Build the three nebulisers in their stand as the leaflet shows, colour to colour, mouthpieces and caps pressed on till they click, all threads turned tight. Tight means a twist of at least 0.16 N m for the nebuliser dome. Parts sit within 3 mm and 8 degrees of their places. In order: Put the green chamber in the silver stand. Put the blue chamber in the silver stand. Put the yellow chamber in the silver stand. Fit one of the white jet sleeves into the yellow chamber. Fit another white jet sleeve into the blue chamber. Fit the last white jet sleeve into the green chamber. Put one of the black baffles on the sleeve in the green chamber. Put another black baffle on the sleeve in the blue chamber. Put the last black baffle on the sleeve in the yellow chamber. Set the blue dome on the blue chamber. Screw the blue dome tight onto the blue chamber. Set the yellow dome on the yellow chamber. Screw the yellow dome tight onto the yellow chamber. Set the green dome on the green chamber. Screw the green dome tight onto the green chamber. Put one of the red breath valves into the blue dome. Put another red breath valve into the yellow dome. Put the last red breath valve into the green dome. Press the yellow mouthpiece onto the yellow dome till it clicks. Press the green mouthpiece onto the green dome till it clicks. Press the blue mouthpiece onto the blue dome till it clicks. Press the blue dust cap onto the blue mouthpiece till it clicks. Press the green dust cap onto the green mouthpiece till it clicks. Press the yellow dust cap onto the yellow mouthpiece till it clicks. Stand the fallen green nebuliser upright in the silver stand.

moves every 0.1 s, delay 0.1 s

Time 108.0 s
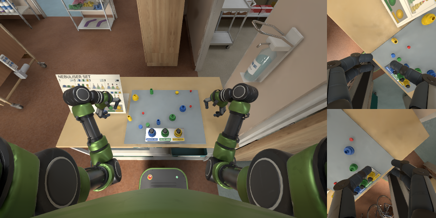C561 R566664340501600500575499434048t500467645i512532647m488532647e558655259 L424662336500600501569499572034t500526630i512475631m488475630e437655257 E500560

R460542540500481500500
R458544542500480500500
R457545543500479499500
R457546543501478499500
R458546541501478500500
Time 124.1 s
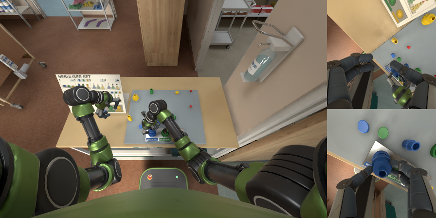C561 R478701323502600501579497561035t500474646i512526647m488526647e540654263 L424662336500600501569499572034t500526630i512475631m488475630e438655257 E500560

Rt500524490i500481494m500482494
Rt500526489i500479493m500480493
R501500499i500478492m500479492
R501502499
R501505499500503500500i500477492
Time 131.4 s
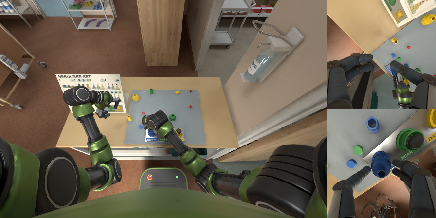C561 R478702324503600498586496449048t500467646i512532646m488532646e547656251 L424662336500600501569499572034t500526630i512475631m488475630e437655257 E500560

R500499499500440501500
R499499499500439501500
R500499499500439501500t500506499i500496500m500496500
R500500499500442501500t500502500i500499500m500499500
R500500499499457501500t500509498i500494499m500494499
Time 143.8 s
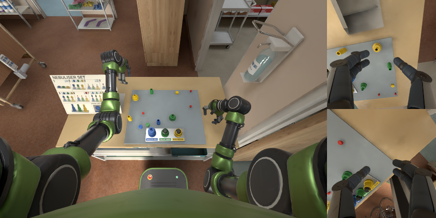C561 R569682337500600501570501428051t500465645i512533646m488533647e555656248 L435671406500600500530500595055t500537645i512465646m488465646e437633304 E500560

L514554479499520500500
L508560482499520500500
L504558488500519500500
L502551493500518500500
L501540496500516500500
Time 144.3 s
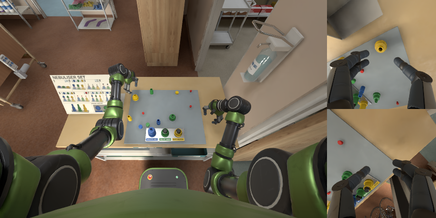C561 R569681337500600501570501428051t500465645i512533646m488533647e555656248 L441692400499600499554502584056t500537645i512465646m488464646e438638299 E500560

L501528498500514500500
L500515498
L500507499500505500500
hold
hold
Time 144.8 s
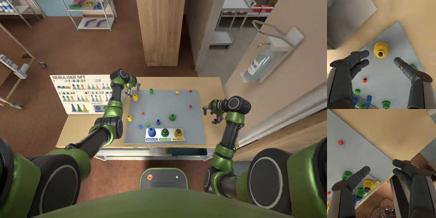C561 R569682337500600501570501428051t500465645i512533646m488533647e554656248 L441702399499600499566502575056t500537645i512465646m488464646e437637300 E500560

hold
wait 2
L499506498t500499500i500501500m500501500
L498514498t500495500i500504500m500504500
L498524498t500497500i500503500m500503500
L499529498t500497500
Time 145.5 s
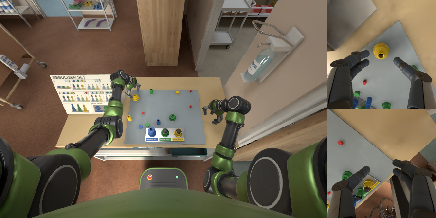C561 R569682337500600501570501428051t500465645i512533646m488533647e554656248 L440705399498600498566502575052t500535645i512466647m488466646e437636301 E500560

L499527498t500492499i500506499m500506499
L500521499t500495500i500505500m500505500
L500512499t500499500i500501500m500501500
Lt500495500i500504500m500504500
Lt500500501i500501500m500501500
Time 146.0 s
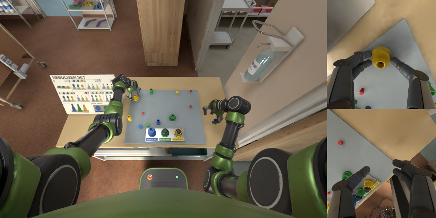C561 R569682337500600501570501428051t500465645i512533646m488533647e554656248 L440714399499600498566502575042t500530645i512471646m488471646e437634303 E500560

Lt500496500i500503500m500503500
Li500502500
Lt500495500i500504500m500504500
Li500504500m500504500
Lt500501500i500504500
Lt500496499i500503500m500502500
Lt500490496i500506498m500506498
Lt500483494i500510497m500509497
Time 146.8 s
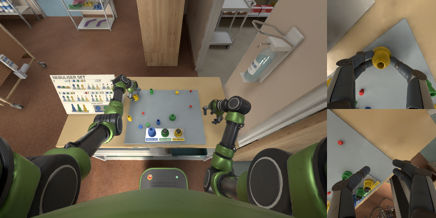C561 R569682337500600501570501428051t500465645i512533646m488533647e554656248 L440714399499600498566502575034t500526645i512475647m488475646e437634303 E500560

Lm500510497
Lt500486496i500512497m500511497
hold
hold
L500490499500501500500
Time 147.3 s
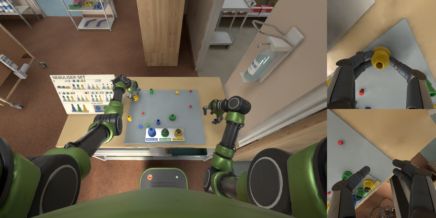C561 R569682337500600501570501428051t500465645i512533646m488533647e554656248 L440714399499600498566502575031t500523644i512475646m488475646e437634303 E500560

L501480498
L505465494500502500500
L510454489500502500500
L519448481500503500500
L528449472500503500500
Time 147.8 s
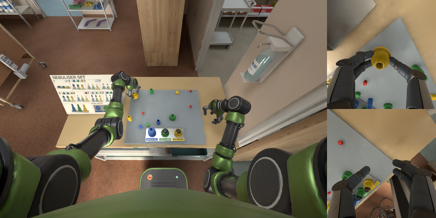C561 R569682337500600500570501428051t500465645i512533646m488533647e554656248 L442703397498600499568502573031t500523644i512475646m488475646e438637300 E500560

L537457464500504500500
L544466458500504500500
L548476454499504500500
L550484452499504500500
L551491451499504500500
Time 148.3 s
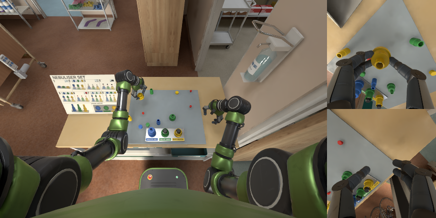C561 R569682337500600500570501428051t500465645i512533646m488533647e554656248 L458689383498600499572502570031t500523644i512475646m488475646e443646287 E500560

L552496451499504500500
L552500451499504500500
L552502451500505500500
L552504451500505500500
L552506451500505500500
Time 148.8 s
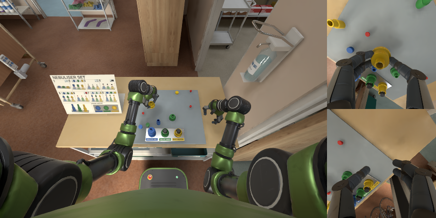C561 R569682337500600500570501428051t500465645i512533646m488533647e554656248 L479688364498600499576503565031t500523644i512475646m488475646e448652272 E500560

L552507451499504500500
L551508451499504500500
L551508451500504500500
L551507451500504499500
L551507451500504499500
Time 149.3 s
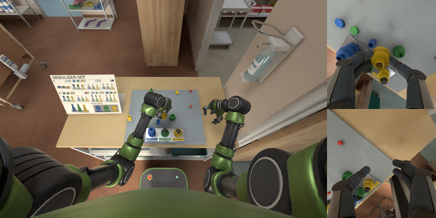C561 R569682337500600500570501428051t500465645i512533646m488533647e554656248 L499691345497600499579503561031t500523644i512475646m488475646e450655260 E500560

L550507452500504499500
L546507456499504500500
L540507462499504500500
L530506471
L521506479500502499500
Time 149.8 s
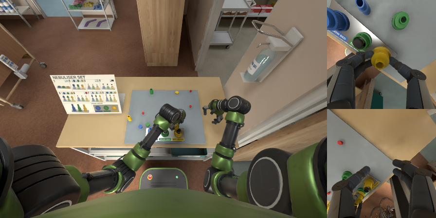C561 R569682337500600501570501428051t500465645i512533646m488533647e554656248 L518694328497600498583504556031t500523644i512475646m488475646e451656254 E500560

L512504487
hold
L501500497500501500500
hold
hold
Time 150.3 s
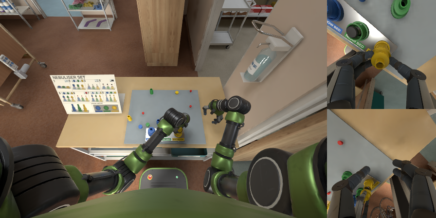C561 R569682337500600501570501428051t500465645i512533646m488533647e554656248 L522695324497600498583503555031t500523644i512475646m488475646e451656253 E500560

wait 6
L499501499
L499503499
L500505499500500501500
L500506499t500488497i500513496m500512497
L500507499
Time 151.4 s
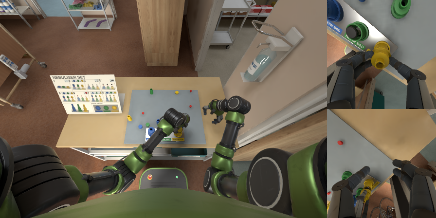C561 R569682337500600501570501428051t500465645i512533646m488533647e554656248 L522696324497600498584504555031t500523644i512475646m488475646e451656253 E500560

L500508499
L499508499
L499507499
L499507499
L499507499
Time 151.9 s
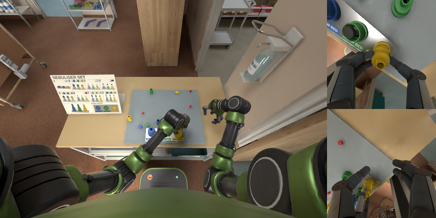C561 R569682337500600501570501428051t500465645i512533646m488533647e554656248 L523699324496600498584504555031t500524645i512476646m488476646e451656253 E500560

L499506499
hold
hold
hold
L499503499t500483494i500513496m500513496
L500505499500503500500t500476491i500519494m500518494
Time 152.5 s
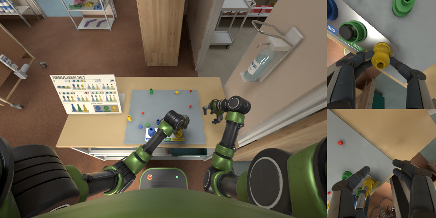C561 R569682337500600501570501428051t500465645i512533646m488533647e554656248 L523701324496600498584504555031t500524645i512476646m488476646e451656253 E500560

L500505498500519500500t500475490i500520493m500519493
L500505498500537500500
L499505498500552500500i500521493
L499505497500559500500
L499505497500562500500
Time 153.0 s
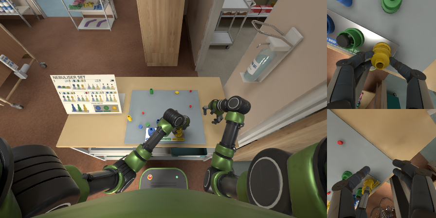C561 R569682338500600501570501428051t500465645i512533646m488533647e554656249 L523702324495600500596505527030t500523644i512476646m488476646e452655255 E500560

L499504497500563500500
L499504497500563500500
L498504497500563500500
L498505497499563500500
L498504497499560500500t500482494i500516495m500515496
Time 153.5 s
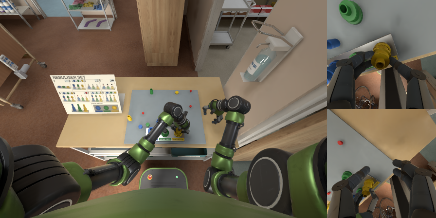C561 R569682338500600501570501428051t500465645i512533646m488533647e554656249 L523702324497600505584505447030t500523644i512476646m488476646e457653263 E500560

L498501498499544501500t500494499i500506499m500505499
L498498498499526501500t500501500i500499500m500499500
Lt500502500i500498500m500498500
Lt500503500i500497500m500497500
Lt500504500i500496500m500496500
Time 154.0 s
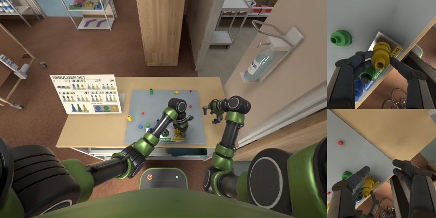C561 R569682337500600500570501428051t500465645i512533646m488533647e554656248 L522701323499600505544505410034t500525645i512474646m488474646e462651268 E500560

Lt500508500i500494500m500494500
L500498499m500496500
Li500497500
Lt500502501m500499501
L499499499500497500500
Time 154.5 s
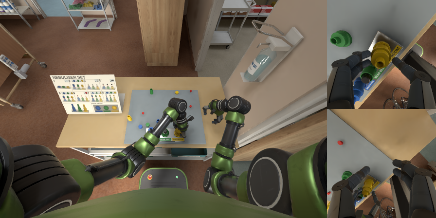C561 R569682337500600501570501428051t500465645i512533646m488533647e554656248 L522701323499600505543505410048t500533645i512468646m488468646e462651268 E500560

L499499499500481499500
L500499500500463499500
L500499500500448499500
L500499500500442499500
L500499500500439499500
